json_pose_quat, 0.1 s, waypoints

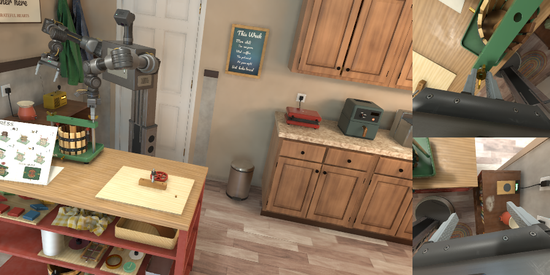R 446 -340 387, 33 -7 -94, 61 -75 27, 110. L 442 196 271, 0 0 -100, -62 -78 0, 21. Base. Camera 1378 1687 908, -75 -54 -38, -62 78 13
{"right": {"position": [0.446, -0.340, 0.387], "rotation": [0.093, 0.923, 0.343, 0.146], "gripper": 0.110}, "left": {"position": [0.442, 0.196, 0.271], "rotation": [0.001, 0.944, -0.329, 0.000], "gripper": 0.021}, "base": [0.000, 0.000, 0.000]}

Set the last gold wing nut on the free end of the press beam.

{"left": {"position": [0.442, 0.196, 0.267], "rotation": [-0.003, 0.947, -0.320, -0.001], "gripper": 0.000}}
